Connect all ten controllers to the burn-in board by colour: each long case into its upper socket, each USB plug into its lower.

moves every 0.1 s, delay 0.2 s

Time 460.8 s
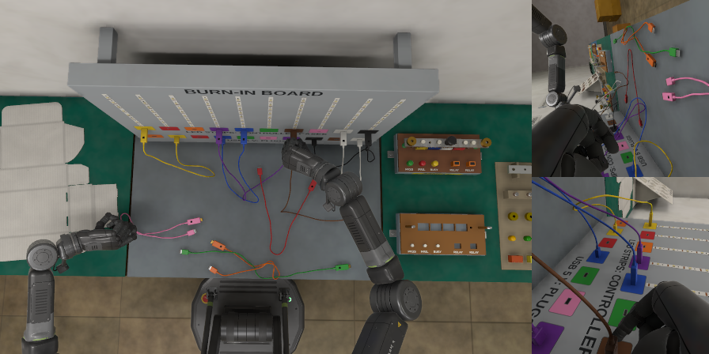C582 R525776307495560580400495498008t515531624i516561626m507545561r490543555l478542551e586752202 L408783253534558574408503540016t517475606i517431608m506457574r490460566l479461560e369760154

R508483467500501504500t500495500i499506499m500498507r500499503 L555506518502489491500e527524507
R517485462500500509500m500497508r500498506l501498506 L556506518502489491500
R529492461500500513500i500501500m500498508r500499503 L556507519502489492500
R538499462500500516500m500499504l500500503 L555507518502491493500
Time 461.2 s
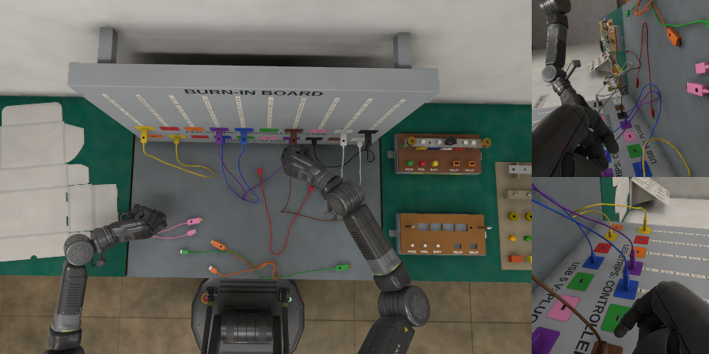C582 R526772299495560580400493499016t515525624i515568625m507544564r490542558l478541553e592751197 L428786261530554579405512528016t517475606i517431608m506457574r490460566l479461560e378768157

R543505465500500517500r500500502l500500502 L550506517502493494500
R545508467500500516500m499501502 L545508517501494497500
R546509468501501514500t500501500r500500502 L542511518500495501500
R547510468501501509500r500500502l501500501 L542515520499495504500
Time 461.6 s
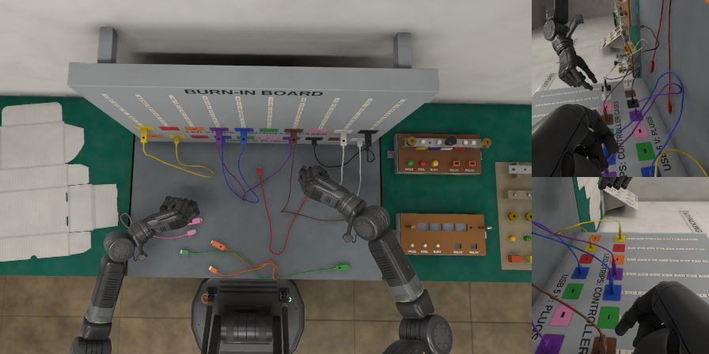C582 R539770285483558580403474499016t515524624i515569625m507542571r490541562l478540557e604752179 L449789269525549583404521516016t517475606i517431608m506457574r490460566l479461560e391777162

R547510467m500501502r500500502 L545518522498494506500e542511522
R546510468500501497500 L547519523497492507500e551511521
R546510468500501491500r500499501 L549519523496491508500e552507523
R546510468500501485500r500499501 L547519522496491509500e542500526
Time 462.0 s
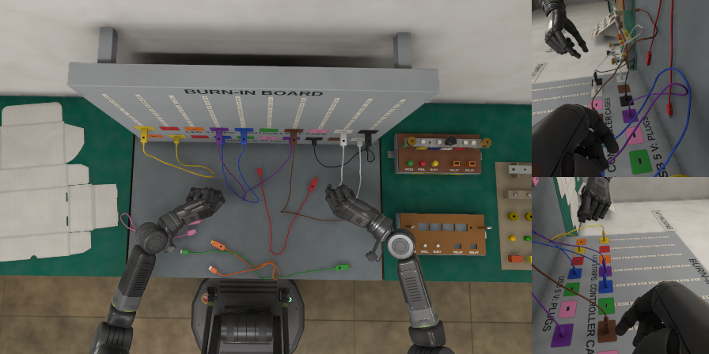C582 R557774272477555581408461500016t515525624i515569625m506543573r490541564l479539559e608755161 L465795277517551584402518509016t517475606i517431608m506457574r490460566l479461560e404781170

R545509468500500482500 L544520521496491508500e535495528
R542508469500500482500 L539522519497492507500e531493527
R541508471500500482500 L535523517497494505500e531492524
R536507474500500485500 L529523513498496504500e530493517
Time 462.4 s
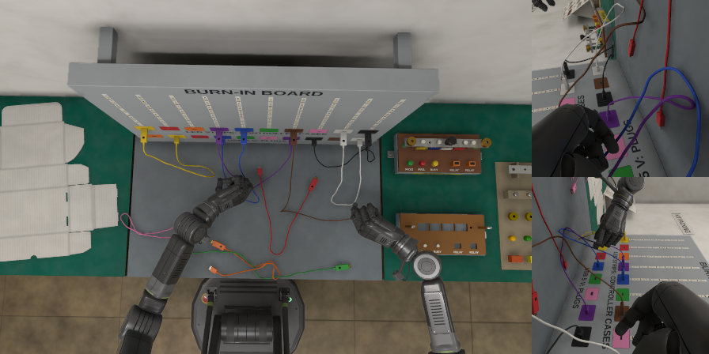C582 R576778260487557581403477500016t515525624i515569625m506543574r490540566l479539559e615746147 L484803286501556583400507497016t517475606i517431608m506457574r490460566l479461560e421782180

R530506478499501488500 L525522510498497503500
R521504485499501493500 L519520507
L515516506e512494511
R502500498500500499500 L509511504e503495510
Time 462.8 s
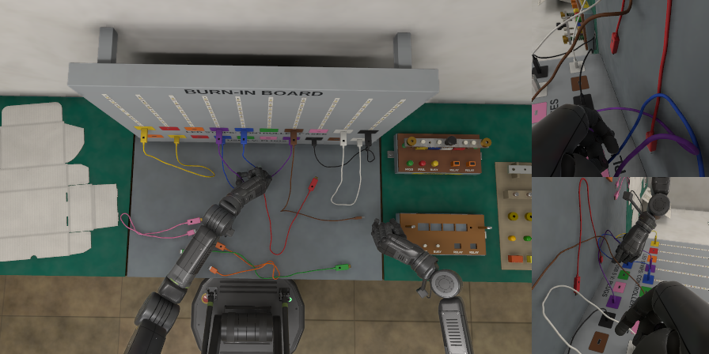C582 R592782249500559581400498501016t515525624i515569625m506543574r490540566l479539559e618737136 L497813292491559581401500490016t517475606i517431608m506457574r490460566l479461560e436779188

L503505502e501497506
Le501499501
R499499500
hold
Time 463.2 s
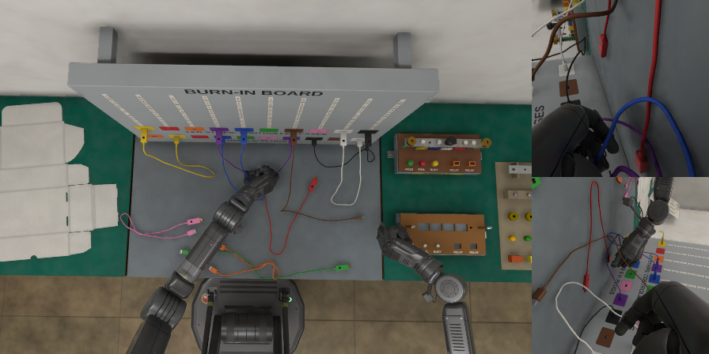C582 R594782248501559581400500501016t515525624i515569625m506543574r490540566l479539559e618738135 L501817294491559581401500489016t517475606i517431608m506457574r490460566l479461560e436778191

hold
L499506500500499500500i500501500
L499513500500498500500t500497500i500505500e505500500
L500516499500498500500t501496500i501505500e503499502
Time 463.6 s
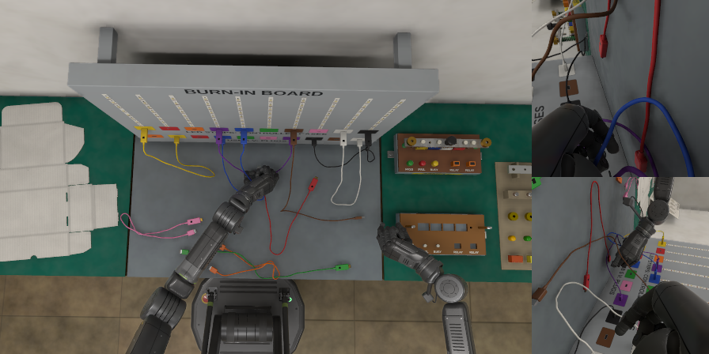C582 R594782248501559581400500501016t515525624i515569625m506543574r490540566l479539559e618737135 L501817293491559580401500489016t517475606i517431608m506457574r490460566l479461560e436778191

L500512500i501505500e500498503
L499506500t500497500i500505500e500498502
Li500505500e500499501
Lt500498500i500505500
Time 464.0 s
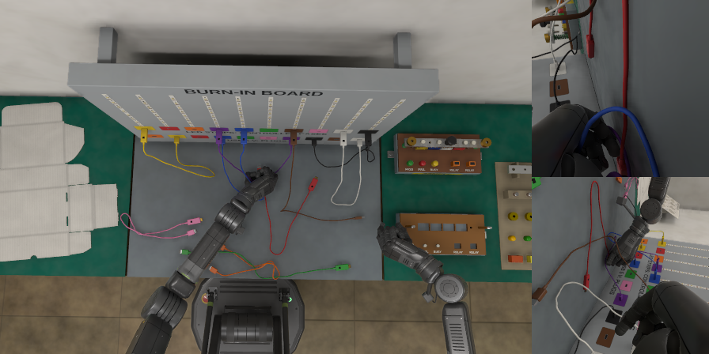C582 R594782248501559581400500501016t515525624i515569625m506543574r490540566l479539559e618737135 L501822293490559580401500487010t517472606i518436608m506457574r490460566l479461560e437777191

Lt501497500i501505500
Lt501496500i501506500
Lt500497500i500503499
Lt500498499i500504498m500499499r500500499
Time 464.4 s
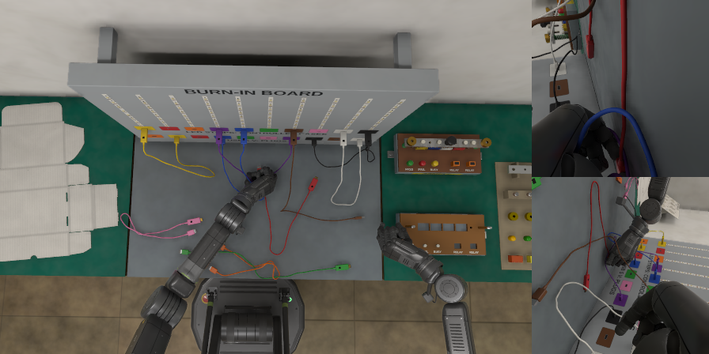C582 R594782248501559581400500501016t515525624i515569625m506543574r490540566l479539559e618737135 L501822293490559580401500487005t517469606i518440609m506457574r490460566l479461560e437777192

Lt500495497i501507496m500500497r500500497l500500498
Lt501493497i502509496l501500497
Lt501493497m500500497r500500497
Lm500500497r500500497l501499497
